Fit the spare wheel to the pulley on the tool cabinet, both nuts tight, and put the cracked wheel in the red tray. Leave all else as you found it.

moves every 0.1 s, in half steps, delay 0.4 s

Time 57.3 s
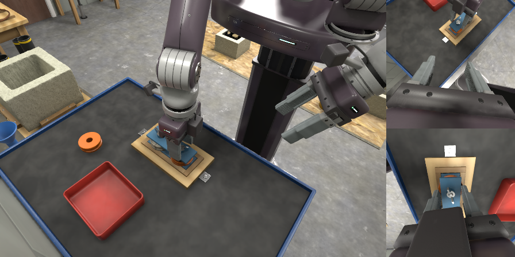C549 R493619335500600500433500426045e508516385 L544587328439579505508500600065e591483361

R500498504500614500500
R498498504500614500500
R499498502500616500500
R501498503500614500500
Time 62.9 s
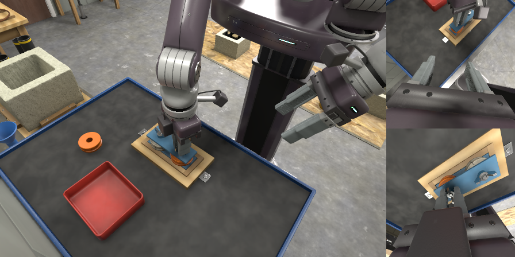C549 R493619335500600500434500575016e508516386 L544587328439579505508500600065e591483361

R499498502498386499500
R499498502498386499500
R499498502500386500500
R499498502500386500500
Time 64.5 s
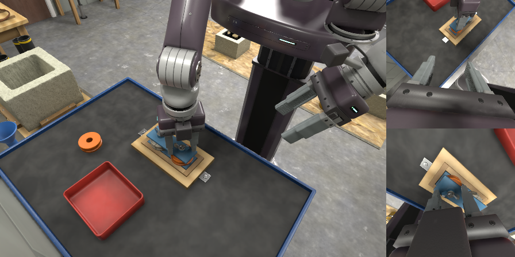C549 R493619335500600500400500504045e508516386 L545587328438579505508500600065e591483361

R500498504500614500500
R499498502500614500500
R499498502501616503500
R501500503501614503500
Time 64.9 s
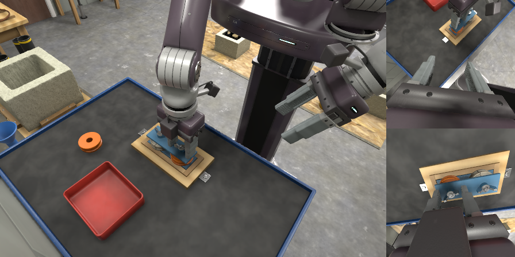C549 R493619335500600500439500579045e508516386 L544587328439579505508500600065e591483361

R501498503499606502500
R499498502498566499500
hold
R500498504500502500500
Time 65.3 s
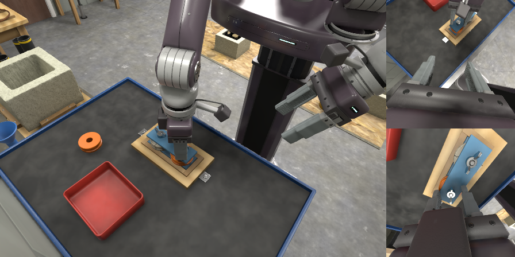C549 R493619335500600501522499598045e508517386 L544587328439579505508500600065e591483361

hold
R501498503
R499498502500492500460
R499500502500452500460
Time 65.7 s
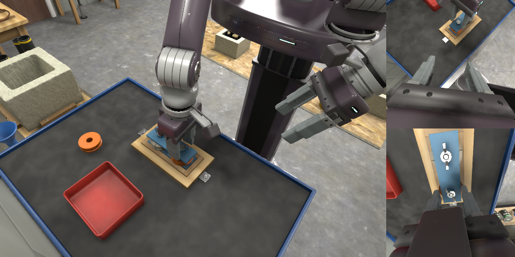C549 R493619335500600500558500581045e508517386 L545587328439579505508500600065e591483361

R499500502498408499472
R501500503498388499500e498496495 Le498502499
R501500503500386500500
R501500503501386498500
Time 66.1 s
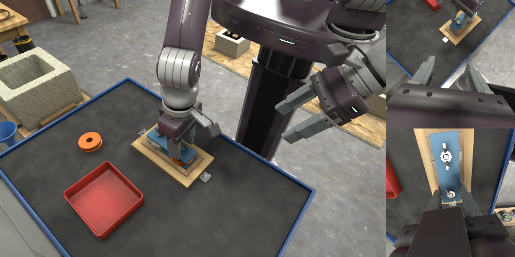C549 R493619335500600500552500585016e508517386 L545587328438579505508500600065e591483361

R501500503501386498500
R501500503500384500500
R500500504498384499500
R500500504499384497500
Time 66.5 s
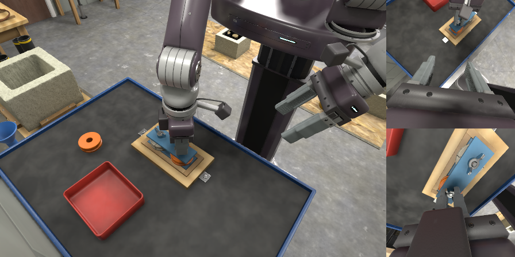C549 R493619335500600500472500596015e508516385 L544587328438579505508500600065e591484361

R500500504501386498500
R500500504500386500500
R501500503500386500500
R499500502500386500500
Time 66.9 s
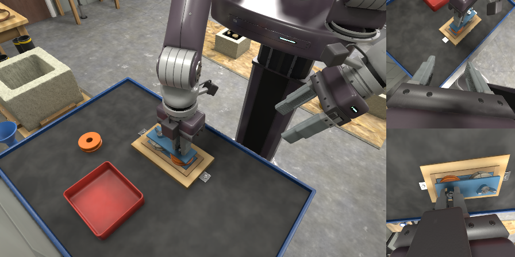C549 R493619335500600499408500540015e508516386 L545587328438579505508500600065e591484361

R498500504500386500500
R498500504500386500500
R498500504501400498530
R498500504500482500500
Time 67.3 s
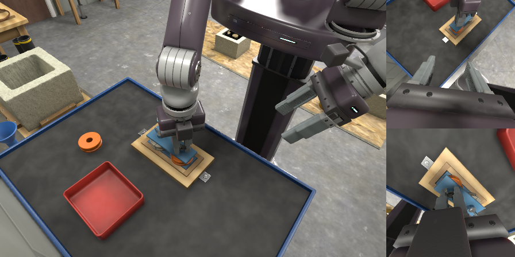C549 R493619335500600500410500456015e508516386 L545587328439579505508500600065e591484362

R499498502500568500500
R501496503500608500500
R501498503499616502500
R501498503499614502500
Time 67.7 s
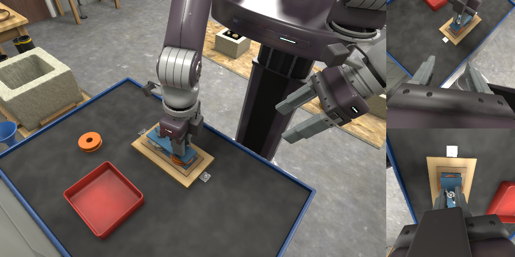C549 R493619335500600500462500407045e508516386 L545588328438579505508500600065e591484361

R501498503500614500500
R501498503500616500500
R498498504500616500500
R498498504500614500500
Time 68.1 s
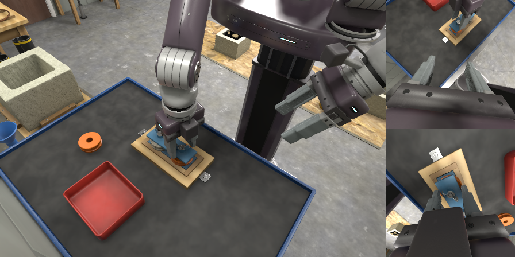C549 R493619335500600500408500461045e508516386 L545587328439579505508500600065e591484362

R501498503499614502500
R501498503501614503500
R501498503500614500500
R499498502500614500500
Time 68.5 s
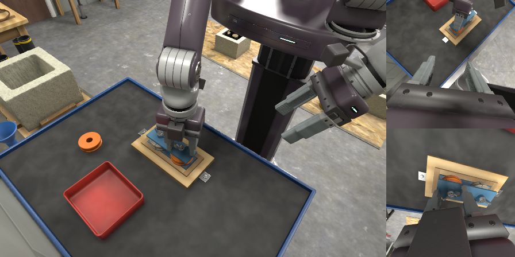C549 R493619335500600500411500546045e508516386 L544587328439579505508500600065e591484362

R499498502500614500500
R499498502499616502500
R500498504499598502460
R500498504500518500460
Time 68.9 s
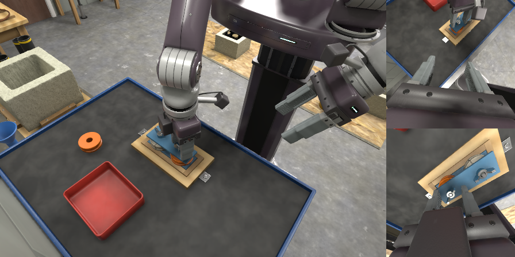C549 R493619335500600500478500598045e508516386 L545587328438579505508500600065e591484362

R501498503500432500472
R499498502498392499500
R499498502499384497500
R499498502501386498500
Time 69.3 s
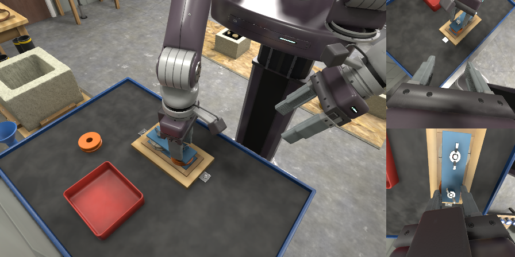C549 R493619335500600500548500588016e508516386 L544587328439579505508500600065e591484362

R499498502500386500500
R499498502498384499500
R501498503500384500500
R500498504500384500500
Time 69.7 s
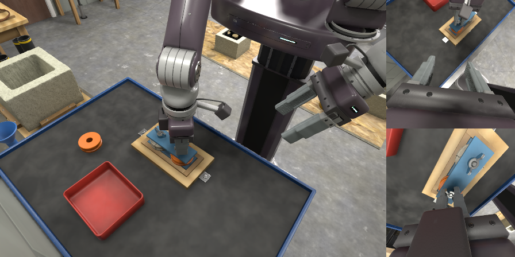C549 R493619335500600500472500596015e508516386 L545587328438579505508500600065e591484362

R500498504501386498500
R498498504501386498500
R498498504499384497500
R498498504498386499500
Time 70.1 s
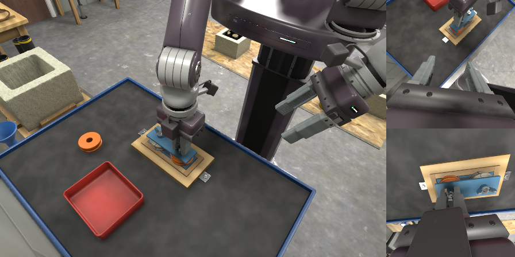C549 R493619335500600500408500540015e508516386 L544587328439579505508500600065e591484361

R498498504500386500500
R499498502500384500500
R499498502498394499500
R499498502498436499500
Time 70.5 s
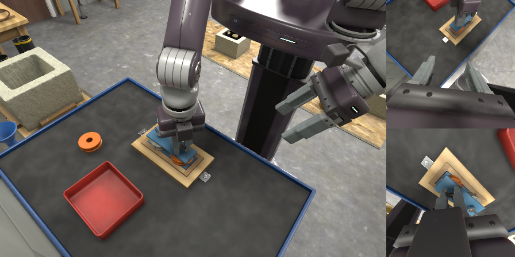C549 R493619335500600500410500456015e508516386 L545587328438579505508500600065e591484362

R499498502500476500500
hold
hold
R498498504500550500530
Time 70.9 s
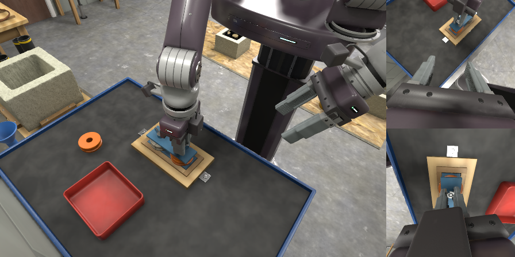C549 R493619335500600500469500405015e508516386 L545587328438579505508500600065e591484361

R498498504500598500500
R500498504500612500500
R500496504500614500500
R500496504502614501500
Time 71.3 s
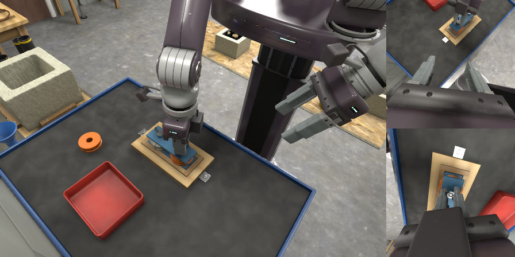C549 R493619335500600500468500405015e508516386 L545587328438579505508500600065e591484361

R501496503502614501500
R501498503499614502500
R499500502499614502500
R499500502500616500500
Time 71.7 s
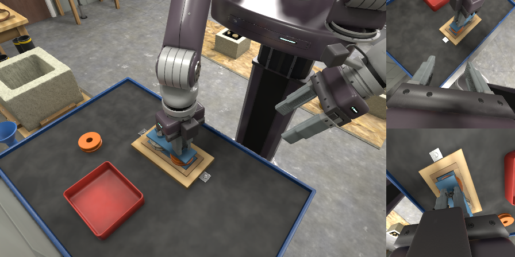C549 R493619335500600500408500462033e508516386 L544587328439579505508500600065e591484362

R501498503500614500500
R500498504500614500500
R500498504500614500500
R499498502500614500500
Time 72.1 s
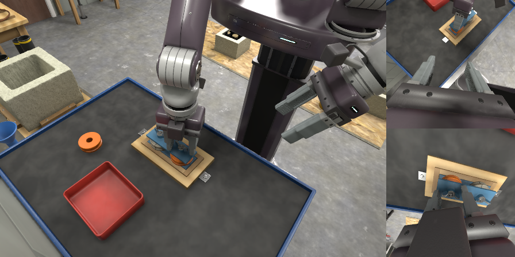C549 R493619335500600500411500546045e508516386 L545587328438579505508500600065e591484362

R499498502499614502500
R501498503501614503500
R501498503500598500460
R499498502500518500460
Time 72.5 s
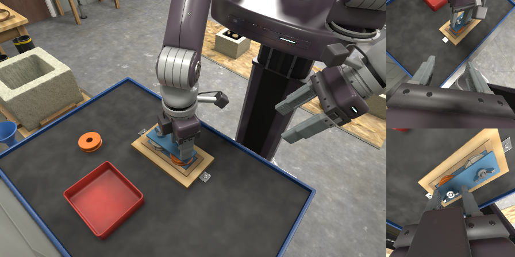C549 R493619335500600500478500598045e508517386 L545587328439579505508500600065e591484362

R498498504500432500475
R501498503498392499500
R501498503498386499500
R501498503501384498500
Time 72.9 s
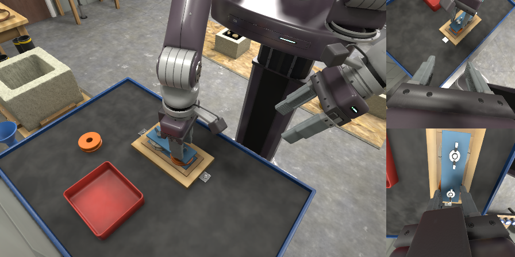C549 R493619335500600500548500588017e508517386 L545587328438579505508500600065e591484362

R501498503501384498500
R501498503498386499500
R499498502498386499500
R499498502500386500500
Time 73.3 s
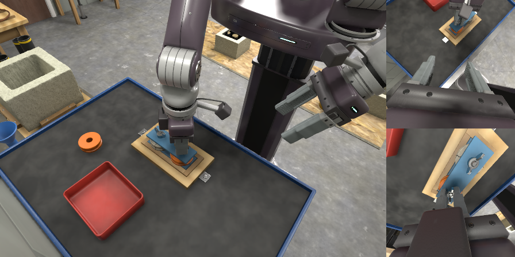C549 R493619335500600500472500596015e508517386 L544587328439579505508500600065e591484362

R501498503500386500500
R501498503501384498500
R501498503501386498500
R501498503498386499500
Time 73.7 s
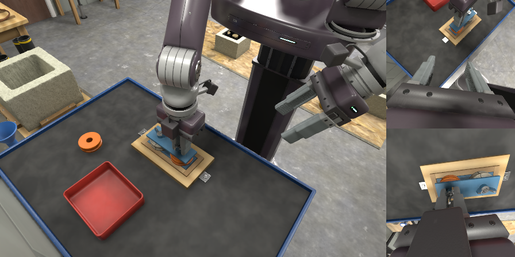C549 R493619335500600500408500540015e508516386 L545587328439579505508500600065e591484362

R501498503498386499500
R501498503501386498500
R501498503501402498530
R501498503498480499500
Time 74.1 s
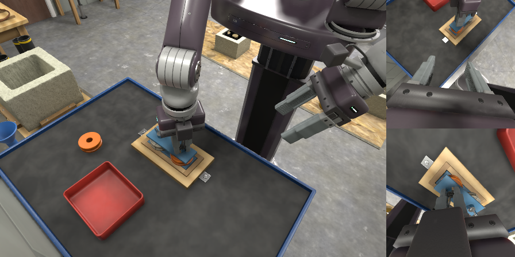C549 R493618335500600500410500456015e508516386 L544587328439579505508500600065e591484362

R501498503500568500500
R498498504500608500500
R498498504500616500500
R501498503500614500500
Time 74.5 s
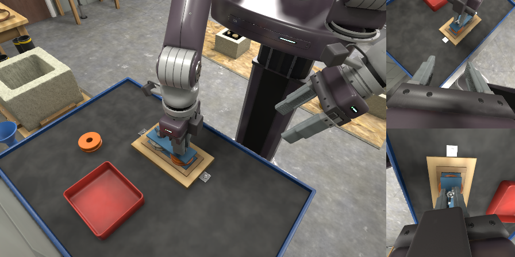C549 R493618335500600500462500407036e508516386 L544587328439579505508500600065e591484362

R501498503500614500500
R501498503501616503500
R498498504502616501500
R498498504500614500500
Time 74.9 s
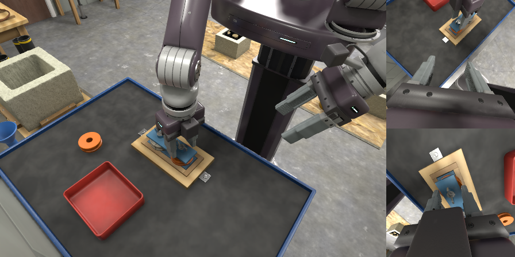C549 R493618335500600500408500461045e508516386 L545587328439579505508500600065e591484362

R499498502499614502500
R501498503499614502500
R501498503500614500500
R501498503500614500500
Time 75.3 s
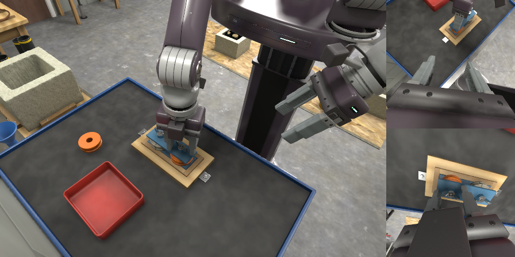C549 R493618335500600501411500546045e508517386 L545587328438579505508500600065e591484362

R500498504499614502500
R499498502499614502500
R499498502500606500500
R500500504500566500500
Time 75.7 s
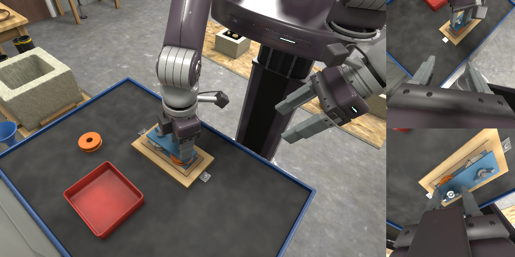C549 R493618335500600500478500598045e508517386 L545587328439579505508500600065e591484362

R500498504500522500500
R501498503
hold
R499498502500492500460
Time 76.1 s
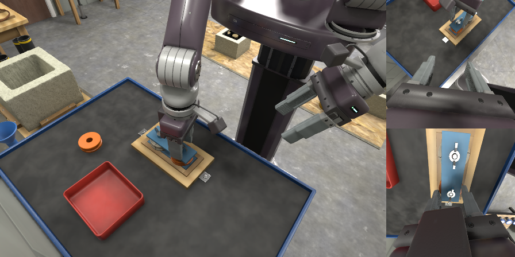C549 R493618335500600500555500584045e508517386 L545587328439579505508500600065e591484362

R499498502500452500460
R501500503498408499460
R501500503498388499484
R500500504500386500500
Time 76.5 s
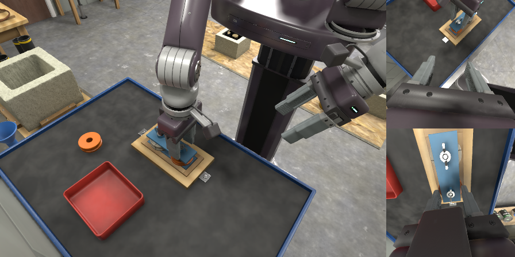C549 R493618335500600500557499582045e508517386 L545587328439579505508500600065e591484362

R500500504501386498500
R500500504501386498500
R500500504501386498500
R500500504500384500500
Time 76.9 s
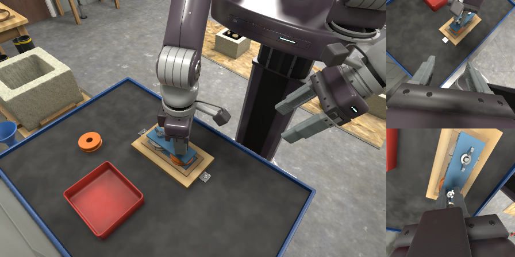C549 R493618335500600500493500600015e508517386 L544587328439579505508500600065e591484361

R501500503498386499500
R501500503501386498500
R501498503501386498500
R501498503501386498500
